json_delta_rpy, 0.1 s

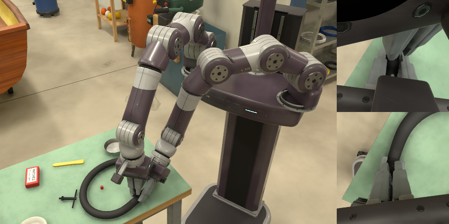R 542 -131 66, 0 0 -100, 35 -94 0, 9. L 531 -131 22, 77 -8 -64, -10 -100 1, 23. Base. Camera 1039 325 839, -68 -45 -58, -56 83 0

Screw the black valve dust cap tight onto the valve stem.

{"right": {"position": {"x": -0.1, "y": -0.1, "z": -0.9}, "grip": 0.00}, "left": {"grip": 0.00}}
